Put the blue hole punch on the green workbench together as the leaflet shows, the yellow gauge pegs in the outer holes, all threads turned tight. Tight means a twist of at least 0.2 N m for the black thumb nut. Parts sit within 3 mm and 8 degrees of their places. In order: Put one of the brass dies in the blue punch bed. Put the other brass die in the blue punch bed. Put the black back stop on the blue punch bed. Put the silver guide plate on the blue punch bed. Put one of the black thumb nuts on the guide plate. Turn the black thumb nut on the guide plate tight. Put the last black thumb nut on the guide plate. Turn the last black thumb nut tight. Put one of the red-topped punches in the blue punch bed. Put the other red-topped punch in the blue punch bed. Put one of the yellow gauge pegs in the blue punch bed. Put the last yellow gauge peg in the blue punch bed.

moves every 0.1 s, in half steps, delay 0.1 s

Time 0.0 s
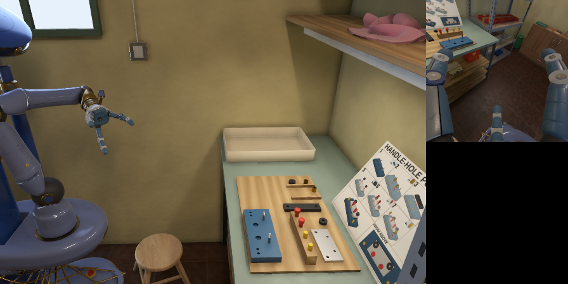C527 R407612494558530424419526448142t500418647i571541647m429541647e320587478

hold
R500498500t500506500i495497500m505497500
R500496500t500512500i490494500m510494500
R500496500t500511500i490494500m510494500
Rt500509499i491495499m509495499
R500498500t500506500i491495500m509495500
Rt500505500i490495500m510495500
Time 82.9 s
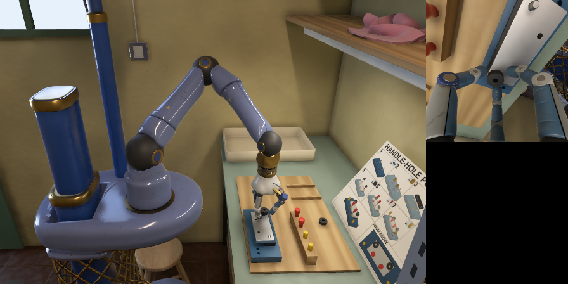C527 R538666456500600500400500499037t500473647i522513647m477513647e491561506

R502498499499384498500e496468469
R502498499499382498500
R500498500500382500500
R500498500500384500500
R500498500500384500500e499472461
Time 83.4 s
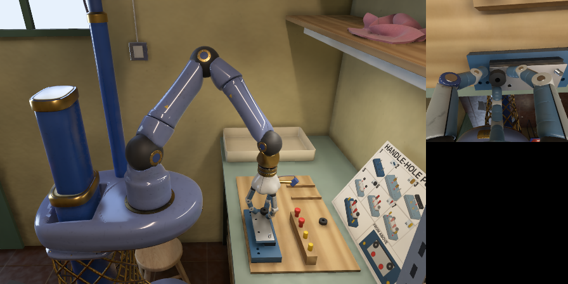C527 R538665456500600500456499410036t500475647i522513647m477513647e490551496

R500498500500382500500
R501498497502382499500
R501498497502384499500
R500498500500384500500e498482463
R499498503500384500500
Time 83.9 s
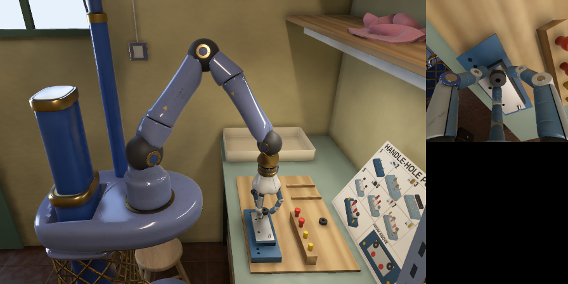C527 R538665455500600500561500421036t500475647i522513647m477513647e490544484

R500498500500384500500
R501498497500382500500
R500498500500382500500
R500498500500384500500e501490469
R500500500500384500500
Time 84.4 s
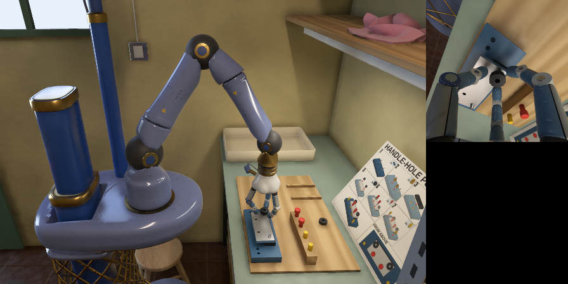C527 R538665456500600500598500521036t500475647i522513647m477513647e490539473

R500500500500384500500
R500498500500384500500
R500498500500384500500
R500498500500384500500
R500500500500384500500e500498473
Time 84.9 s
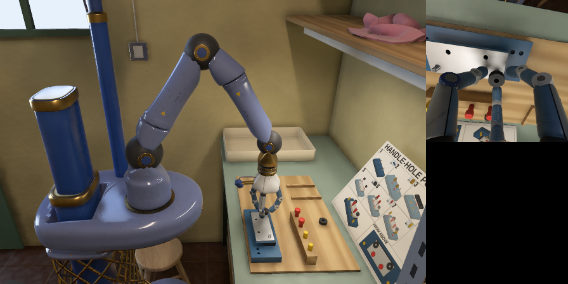C527 R538665456500600500525500597036t500475647i522513647m477513647e490537464

R500500500500382500500
R500498500500382500500
R499498498500384500500t500501500i499499500m501499500
R499500498500384500500t500505500i495497500m504497500
R500500500500386500500t500505500
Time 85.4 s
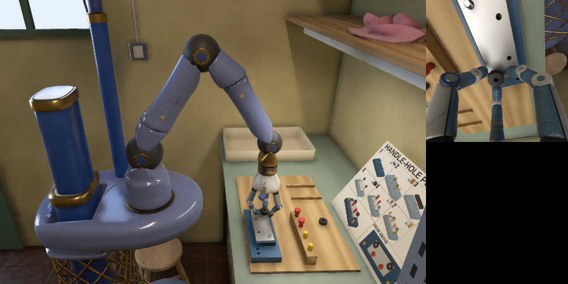C527 R538665456499600500424500565034t500475647i522513647m478513647e490537455

R500498500499418498500t500505500i495497500m505498500
R500498500499466498500t500504499i495497498m505498498
R500500500500494500500t500510495i488493493m512493493
Rt500502499i499500500m502499500
Ri501501501m499501501
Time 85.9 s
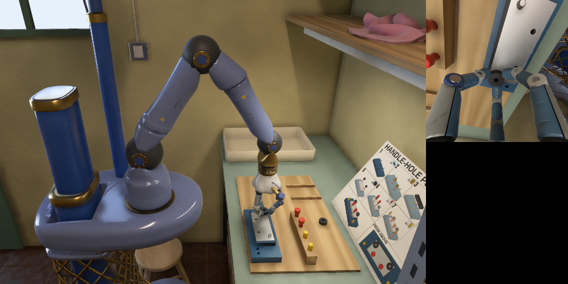C527 R538665455500600499402500522023t500480647i516509646m483510646e490537451

R498498501502536499500t500505498i495497498m505497498
R498500501502584499500t500511495i488493493m512493493
R500502500501610502500t500513494i484492492m514491492
R500500500501616502500i485494493
R500500500500618500500t500513495i484493492m515490492
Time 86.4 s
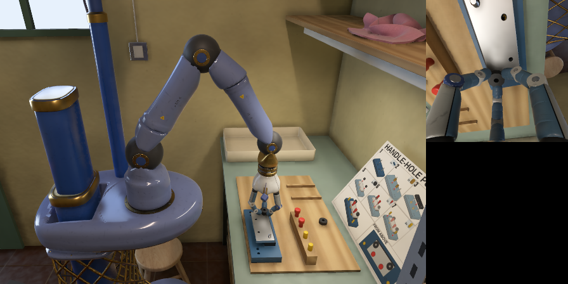C527 R538665455500600500434500575021t500481646i516508645m484510645e490537454

R500500500500618500500e500502538
R500500500500618500500t500512495m514490492
R500502500501616502500t500510495i486494493m513490493
R500502500501616502500t500509496i487495494m511491494
R500500500498618501500t500508496i488496494m510491494
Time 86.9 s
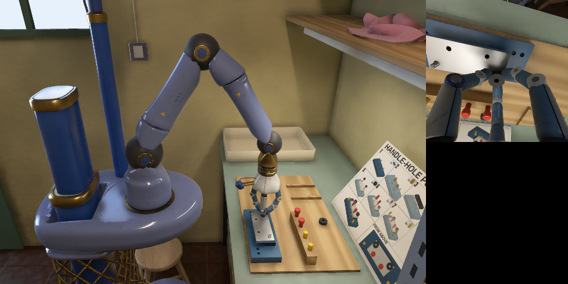C527 R538665456500600500539500592021t500482646i515508646m484511646e490537463

R500500500498618501500
R499502498500616500500e500510538
R499502498500616500500i487495494m512491494
R499500498500618500500t500510496i485493493m513490493
R499500498500618500500i484493492m514489492
